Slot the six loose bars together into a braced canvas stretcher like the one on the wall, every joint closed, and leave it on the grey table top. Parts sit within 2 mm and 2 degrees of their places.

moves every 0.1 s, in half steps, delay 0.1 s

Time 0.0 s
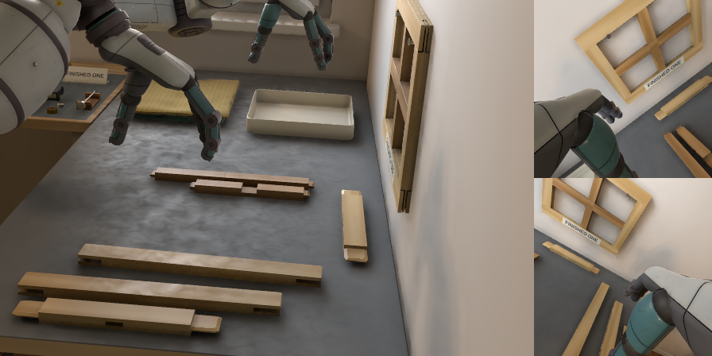C522 R466596521501600500599499483119t521486652i530630654m506630655e381599443 L514593642500600500401500516119t522514652i530370654m506370654e452591742

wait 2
L500502500
R500502500e494496499 Le496496501
Re490492499
Re488488498 Le494490503
Re488488498 Le494490503
Re486486500 Le491488505
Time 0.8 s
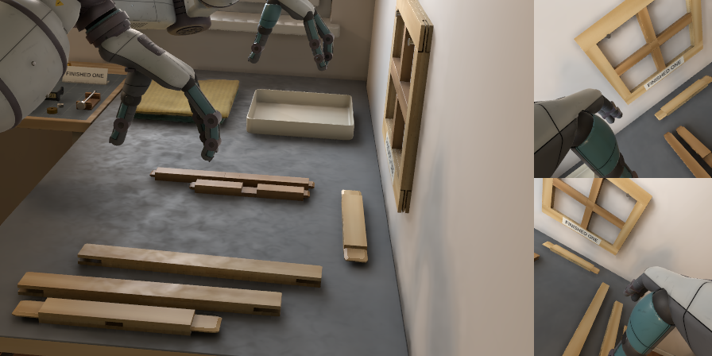C522 R466596521501600500599499483119t521486652i530630654m506630655e380597443 L514593642500600500401500516119t522514652i530370654m506370654e451589743

Re484484500 Le489486505
R500502500e482480500 L500502500e489482507
Re482478498 Le489482507
Re482478500 Le487482506
Re480474499 Le487478506
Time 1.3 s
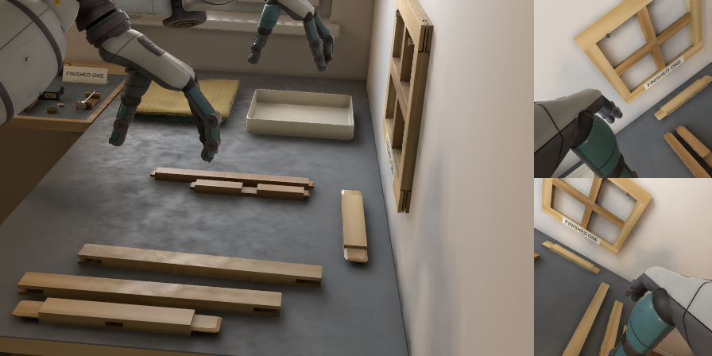C522 R466597521501600500599499483119t521486652i530630654m506630655e376593443 L514593642500600500401500516119t522514652i530370654m506370654e448585744

Re478472499 Le485478506
Re478472499 L500502500e485476506
Re478470499 Le485474506
R500502500e478470499 Le485474506
R500502500e480468499 Le485474506
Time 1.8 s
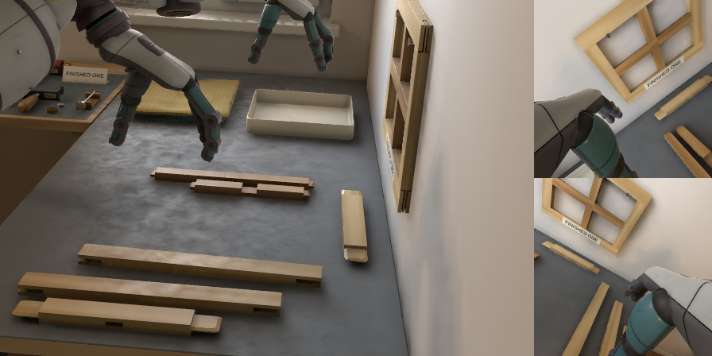C522 R466597521501600500599500483119t521486652i530630654m506630655e371585443 L514593642500600500401500516119t522514652i530370654m506370654e445579745

R500502500e480470499 L500502500e487474504
Re482472500 Le487476504
Re484472502 Le487476504
Re482470501 Le487474504
Re482466501 Le485470504
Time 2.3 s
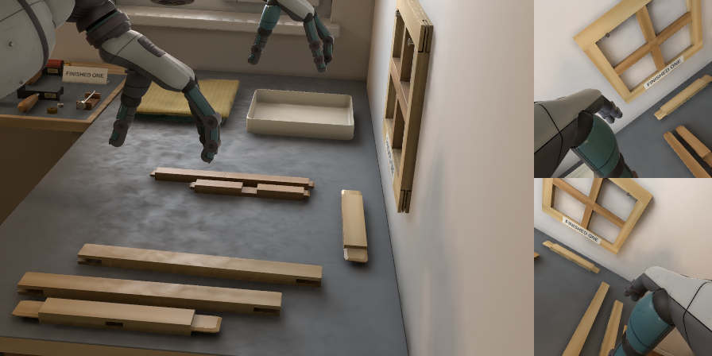C522 R466597521500600500599500483119t521486652i530630654m506630655e366577443 L514594642500600500401500516119t522514652i530370654m506370654e441572746

R500502500e482464501 Le485468504
Re482464501 Le485468504
Re484466502 L500502502e486468502
Re483466504 Le486468502
Re483464504 Le486466500
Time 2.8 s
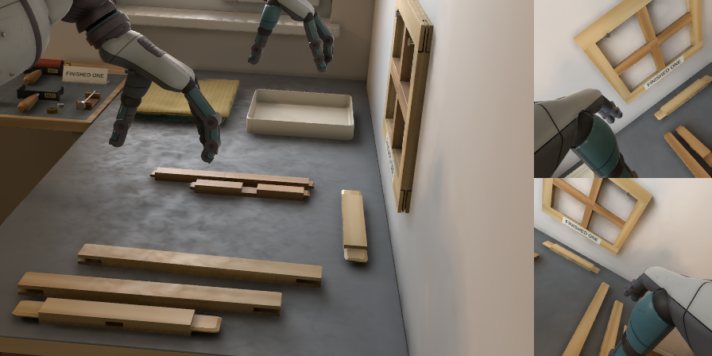C522 R466597521500600500599500483119t521486652i530630654m506630655e361568443 L514593642500600500401500516119t522514652i530370654m506370654e438564747

R498500500e483464504 Le486464500
Re485466504 L498502500e486466500
Re487468506 Le486468498
Re487466506 Le486466496
Re487464506 Le486464496
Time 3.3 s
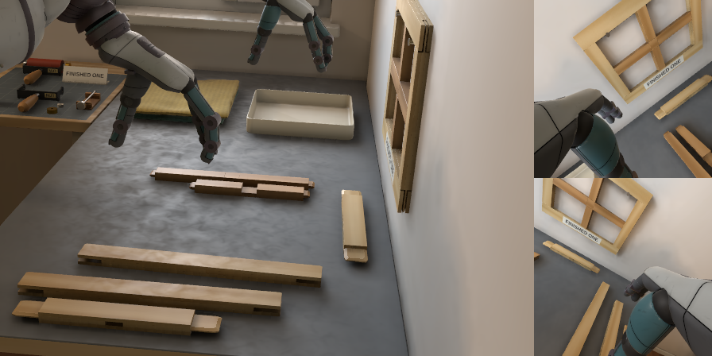C522 R466597521500600501599500483119t521486652i530630654m506630655e357559444 L514594642500600500401500516119t522514652i530370654m506370654e434555747

Re487466508 Le486464496
R500500498e487468508 Le485464494
Re489470509 Le487466494
R498500500e491476509 L500498500e489472494
R498500502e493482507 Le491480495
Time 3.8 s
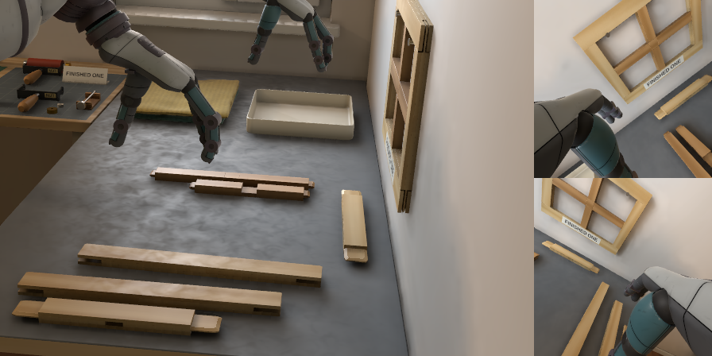C522 R466597521501600501599500483119t521486652i530630654m506630655e354550446 L514593642500600499401500516119t522514652i530370654m506370654e430545746

Re493484505 Le493482495
R502496500e495486505 Le492484497
R500494498e495490505 L500496500
Re497492504
R500498500 L500496498
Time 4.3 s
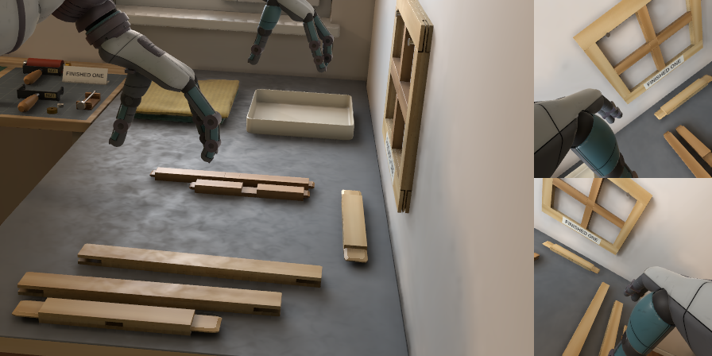C522 R466597521500600501599500483119t521486652i530630654m506630655e352546448 L514593642500600499401500516119t522514652i530370654m506370654e428540745

hold
hold
hold
R500496500 L500496500
hold
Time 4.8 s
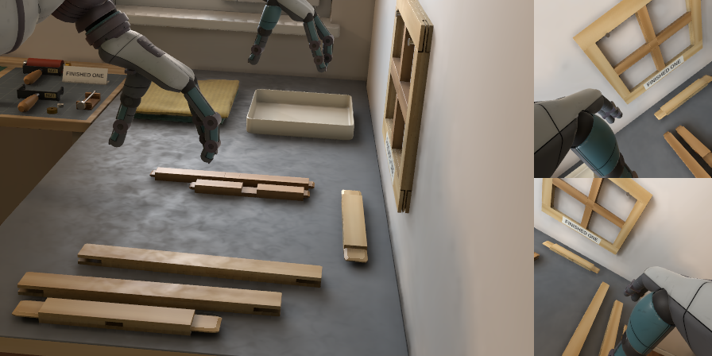C522 R466597521500600501599500483119t521486652i530630654m506630655e352546448 L514593642500600499401500516119t522514652i530370654m506370654e428540745

R501500504500498500500t500501501i500499501m500498500
R511510522500488500500t500505501i500495501m500495500
R524524546500474500500t500508501i500492501m500492500
R539538572500460500500t500511501i500491500m500490500
R548548589500450500500t500511501i500495499m500489500e560540535
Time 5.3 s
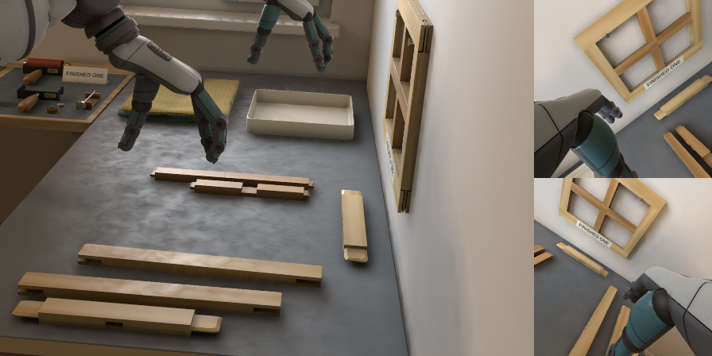C522 R469600528500600500600500497109t521492653i530619657m506624654e355549450 L514593642500600499401500516119t522514652i530370654m506370654e428540745

R551554600500446498500i500497498m500489500e569540542
R551554602500444498500i500496499m500489500e572538546
R549558602500442500500t500502498i500493499m500490500e576536551
R551554602502442498500t500505499i500491500m500490500e581530556
R553554602502444498500t500509500i500490500m500489500
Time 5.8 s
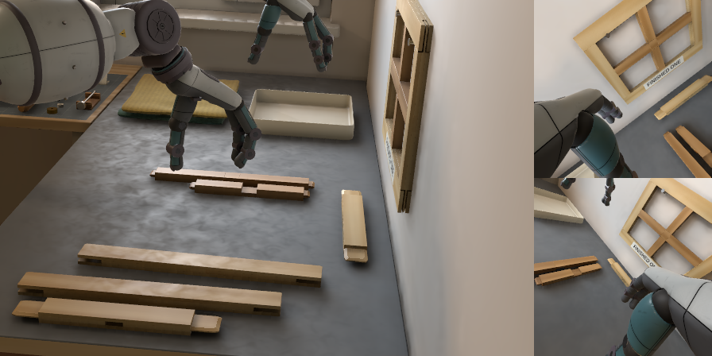C522 R483615554500600499589500547085t522503654i530610655m506606654e374559462 L514593642500600499401500516119t522514652i530370654m506370654e428540745

R553556602502444500500t500510500i500490500m500489500
R553554602502444500500t500511500i500489500m500495500
R551554602502444498500t500510500i500490500m500495500
R551556602502444498500t500510500i500495500
R551556602500444498500t500499500i500499500m500499500
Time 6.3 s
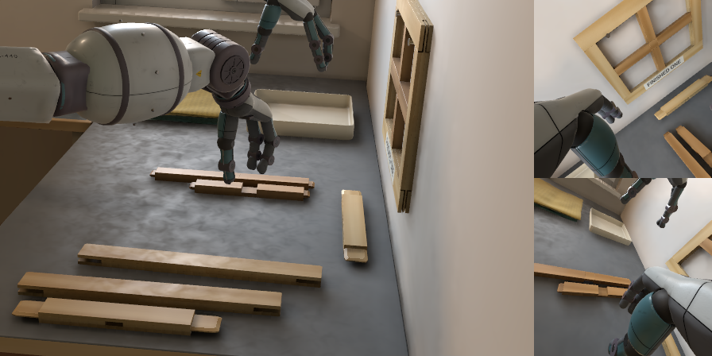C522 R496630582500600500553500585055t521518653i530594655m506594655e398566481 L514593642500600500401500516119t522514652i530370654m506370654e428540745

R551552600500444498500t500505499i500494499m500496499
R546550593500448500500t500500499i500498500m500499500
R536538574500460500500t500504500
R525524552500472498500t500507500i500497500m500498500e540496574
R511512524500486498500t500501500i500501500m500501500
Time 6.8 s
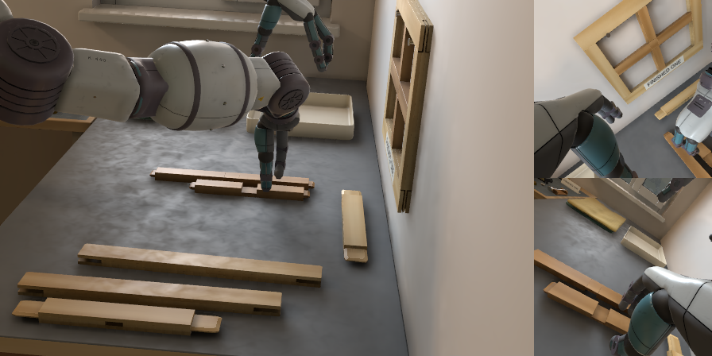C522 R508643605499600500511500599048t522523653i530591655m506592654e418571512 L514593642500600499401500516119t522514652i530370654m506370654e428540745

Rt499500500m500501500
Rt500498500m500501500
hold
R502498500
hold
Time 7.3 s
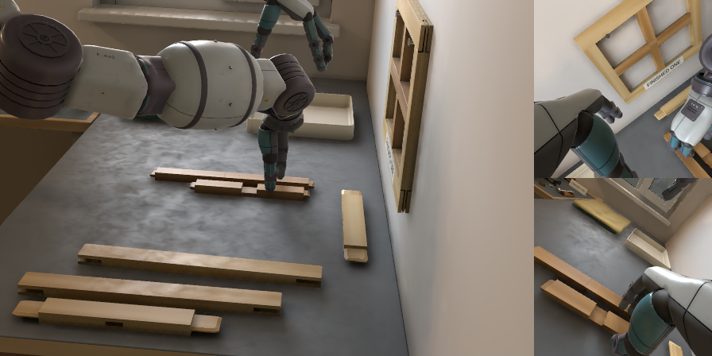C522 R509644607500600501507499600047t521524653i530592655m506592654e421570517 L514593642500600499401500516119t522514652i530370654m506370654e428540745

hold
R502500500
hold
R502498500
hold
hold
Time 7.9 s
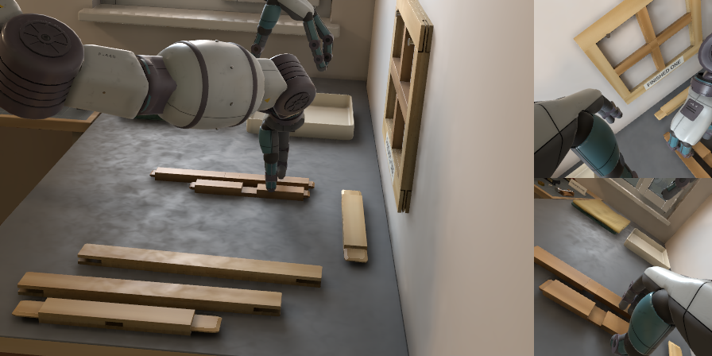C522 R509644607500600500508500600047t521524653i530592655m506592654e421570517 L514593642500600499401500516119t522514652i530370654m506370654e428540745

R499512494
R497524490498500500500
R497528492
R500522498
R501514506
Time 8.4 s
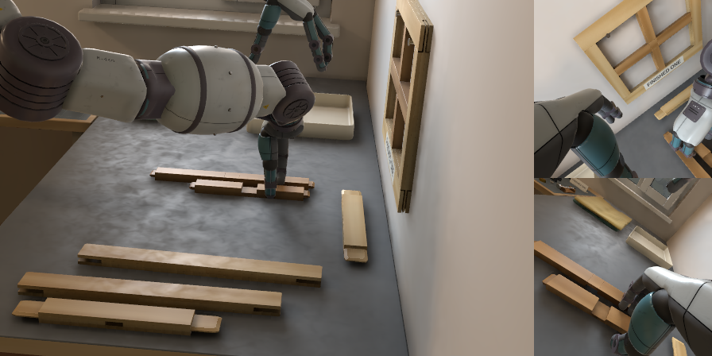C522 R509647606500600500508500600047t521524653i530592655m506591654e420572518 L514593642500600499401500516119t522514652i530370654m506370654e428540745

R500512514
R500510518m500503501
R500508518m500504502
R500508512m500505502
R499510504m499506502
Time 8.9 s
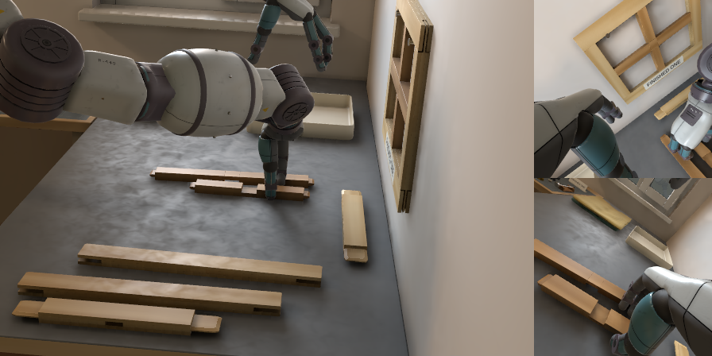C522 R509649608500600501508499600046t521524653i530591655m506589653e421573520 L514593642500600499401500516119t522514652i530370654m506370654e428540745

R499512490
R499516480m499506502
R498516484m500505502
R499516492t500501500i500498500m500499500
R501514496496500501500t500505500i500495500m501492499
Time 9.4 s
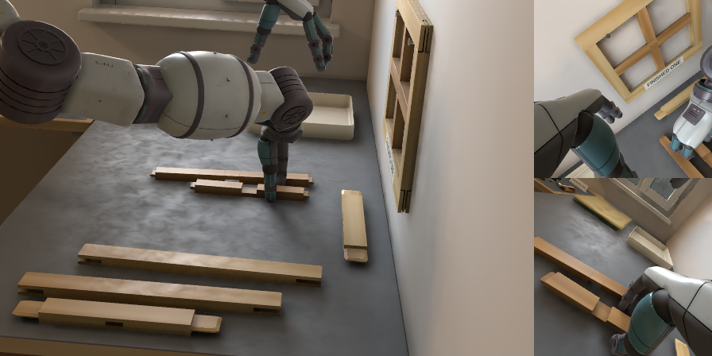C522 R509649607501600501507498600049t521524653i530592655m505595655e420573519 L514593642500600499401500516119t522514652i530370654m506370654e428540745

Rt500508500i500492500m500489499
Rt500510500i500490500m500488500
Rt500510500i500489500m500489500
Rt500510500i500494500m500495500
Rt500497500i500493499m500500499
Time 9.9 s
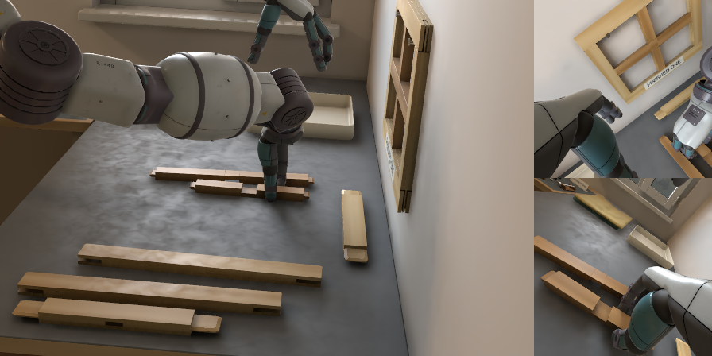C522 R509650607501600501507499600028t522534653i529584655m506581655e420573519 L514593642500600499401500516119t522514652i530370654m506370654e428540745

Rt500503499m500497499
Rt501512497i500488497m501493498
Rt502524493i500483495m501491497
R501504496t502525492i500482494m500491497
R500482500t502526492i500482494m500490497
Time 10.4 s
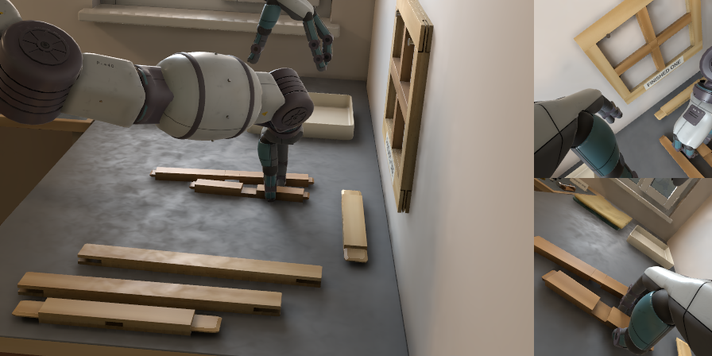C522 R509650607500600501507499600025t522535653i530580655m506580654e420573519 L514593642500600499401500516119t522514652i530370654m506370654e428540745

R498454500498504500500t502525492
R491438489498520500500e491476446
R478446473500536500500e471480421 L498502500500502500500t500499500i500501500m500502500
R466472457500550500500 L493518493502512500500t500495501i500505501m500505500
R462490450502558500500 L490530486500526498500t500492501i500508501m500508500
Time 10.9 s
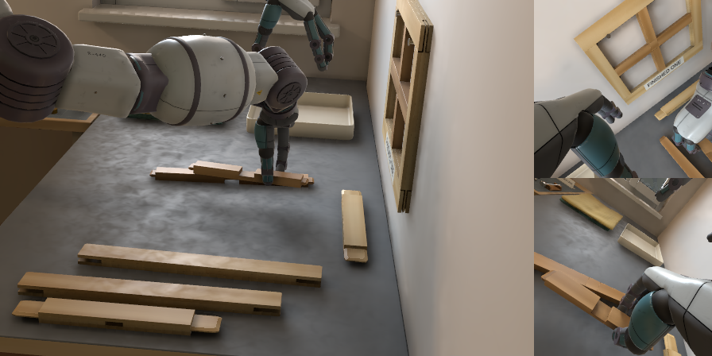C522 R507640604501600499521501598024t522535653i530580655m506579655e418569509 L514593642500600499401500517119t522513652i530371654m506370654e428540745

R461504448502560500500 L487552480500540500500t500490501i500509501m500510500
R463504448500560500500 L485564478500550500500t500490500i500510500m500511500
R465500449500560500500 L483568473500556500500t500490500i500510500m500511500
R461502446500560500500 L481572473500558500500t499490500i500510500m500511500
R461504446500560500500 L480572471498558500500t499489500i500510500m500511500e507508491
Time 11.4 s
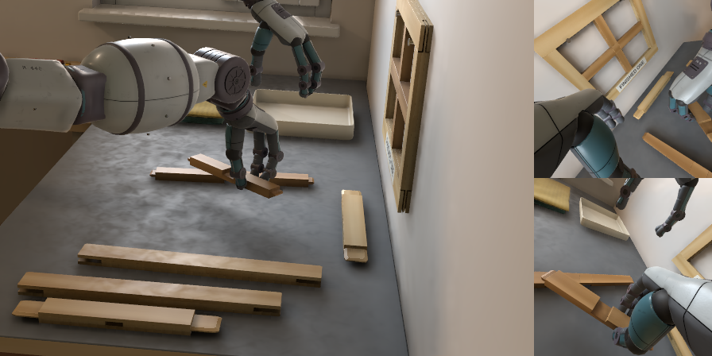C522 R497638590500600499569500572024t522535653i530580655m506579655e401572490 L510606637500600500415500552092t522499653i530386655m506386654e426543746

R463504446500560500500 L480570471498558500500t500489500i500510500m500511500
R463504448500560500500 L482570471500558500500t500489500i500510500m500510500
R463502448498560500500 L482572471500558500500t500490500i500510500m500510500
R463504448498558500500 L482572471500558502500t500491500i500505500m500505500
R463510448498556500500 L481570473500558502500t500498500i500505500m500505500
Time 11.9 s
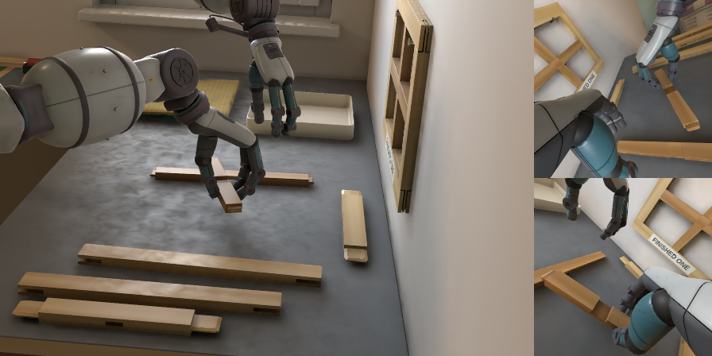C522 R487638576501600500597499525024t522535653i530580655m506579655e383582483 L505625629501600500454500589059t521482653i530402655m506403654e430546740

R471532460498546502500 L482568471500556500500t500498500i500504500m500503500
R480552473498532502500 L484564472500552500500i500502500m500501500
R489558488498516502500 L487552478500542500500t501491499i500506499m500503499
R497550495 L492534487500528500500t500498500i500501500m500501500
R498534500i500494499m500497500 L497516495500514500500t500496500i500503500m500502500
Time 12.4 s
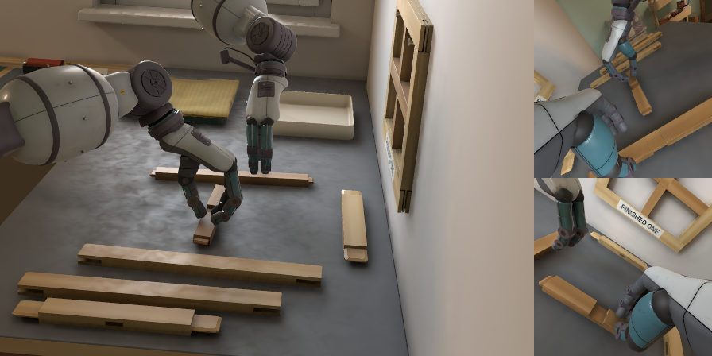C522 R481647567501600500599499489000t523552648i530566650m506571651e373590485 L501642622500600500500500600048t521476653i530408655m506407654e435556728

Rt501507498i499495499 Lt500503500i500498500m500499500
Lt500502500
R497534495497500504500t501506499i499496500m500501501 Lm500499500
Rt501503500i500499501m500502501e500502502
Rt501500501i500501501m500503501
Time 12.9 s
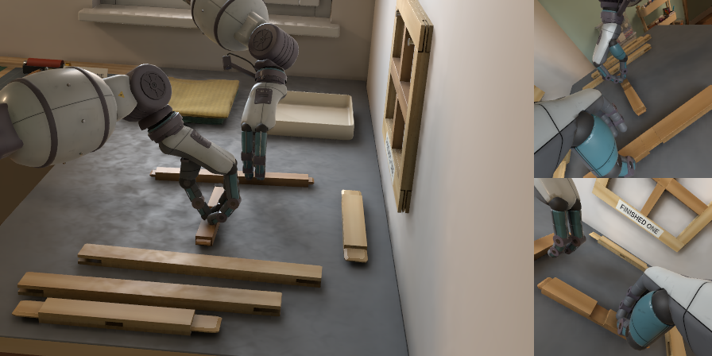C522 R481647567502600501599498489000t522553648i529565650m506567651e373590486 L500644621500600500507500600047t521476653i530409654m506408654e435558726

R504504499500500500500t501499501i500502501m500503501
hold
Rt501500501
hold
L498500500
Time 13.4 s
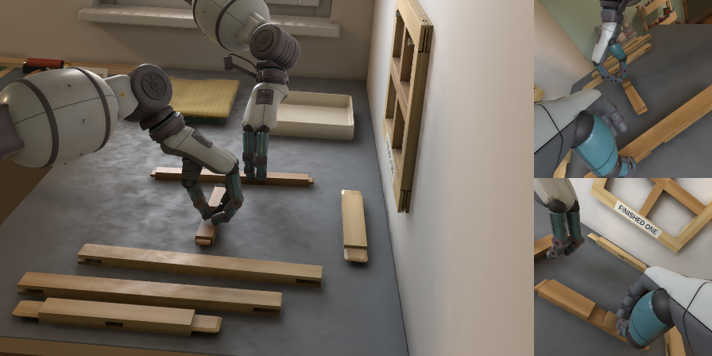C522 R482646567503600501599497488000t522551649i529567652m506571652e373590485 L500644621500600500506500600047t521476653i530408654m506408654e435558726

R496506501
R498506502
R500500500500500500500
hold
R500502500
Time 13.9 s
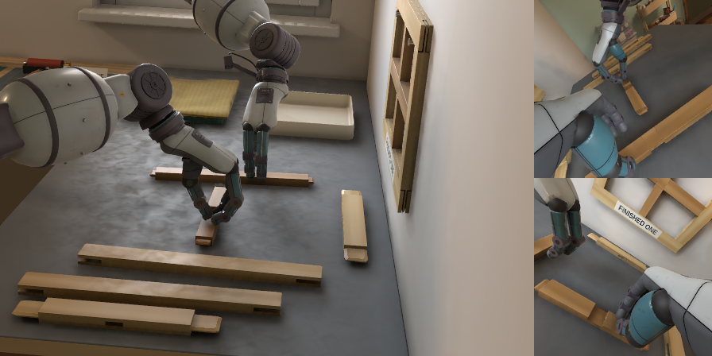C522 R482646567503600501599497488000t522551650i529568652m506571652e373590485 L500644621500600500506500600047t521476653i530408654m506408654e435558726

hold
hold
Rt500498501i500501501m500503501 L497512510500494500500
Rt500488502i500511502m500511502 L496522518500488502500
Rt499476503i500514502m500519502 L496528516500490502500
Rt500476502i500520501m500518501 L499526506500494500500
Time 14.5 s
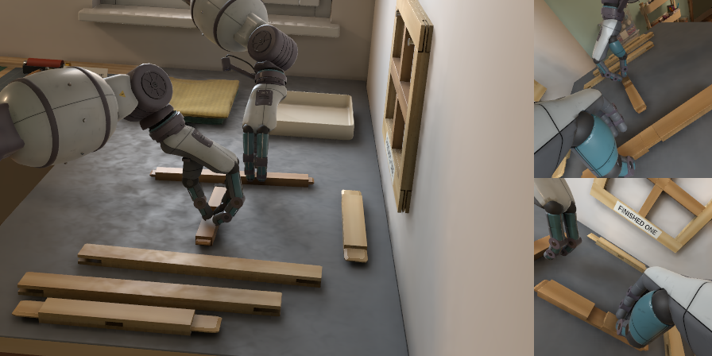C522 R482646567503600501599497488004t522549651i529571653m506575653e373590485 L500646623500600500502500600047t521476653i530408654m506408654e434558728

Rt500477502i500516501 L500526500
Rt500490500m500505500 L500524500
Rt500497500 L500516500
hold
hold
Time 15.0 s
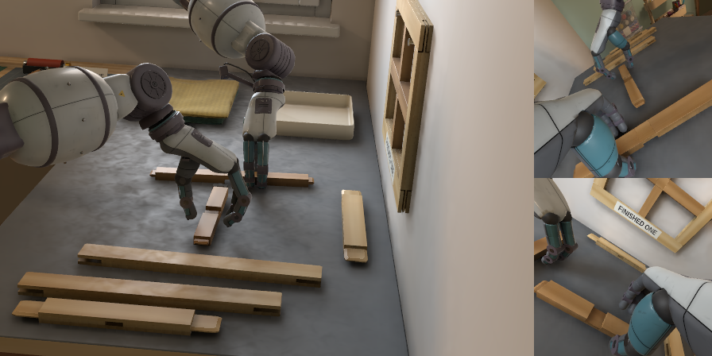C522 R482646567503600501599497488051t522522653i529593655m506593654e373590485 L500650623500600500499500600048t522477653i530409654m506408654e433560727

Li500498500
hold
Lt499498500i500498501
R502486498497500504500t500499500i500501500m500501500 L499510504t499499500i500497501
R501464494497504504500 L499502504
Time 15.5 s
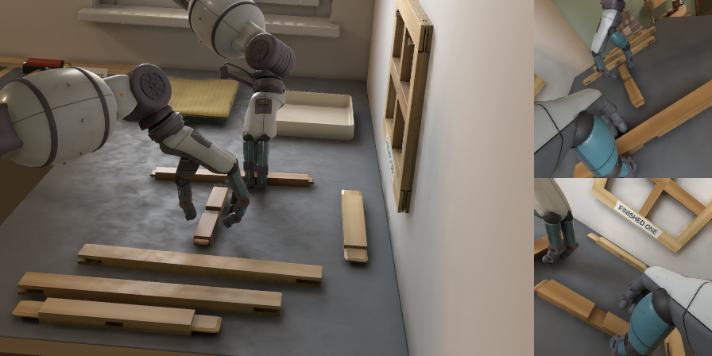C522 R481646567503600501599497488050t522522653i529593655m506593655e373590485 L500650623500600500499500600048t522477653i530409654m506408654e433560727

R492454473500516502500 L500498502t500497500i500502500m500503500
R472470438500534502500 Lt500494500i500506500m500506500
R457488413500548500500e455498474 Lt500491500i500510500m500509500
R450500406500554500500e451500475 Lt500489500i500511500m500510500
R451506402500556502500e450502481 Lt500490500i500511500m500511500
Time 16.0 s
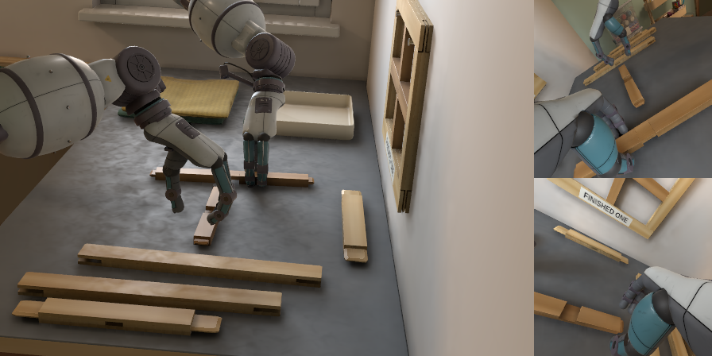C522 R475638553502600501592499462052t522522653i529594655m506594655e368588481 L500650624500600500499500600033t521469653i530416655m506415654e433560728

R453510403498556502500e452504485 Lt500492500i500505500m500504500
R453510403498556502500e454502486 Lt500497499i500503499m500500499
R451510402498556502500e458502486 Lt501486496i500508497m500502498
R453508401498556502500e459502488 L500490500t502478493i500515495m500507497
R453510403498558502500e461502491 L500466500t503476492i500516494m500508497
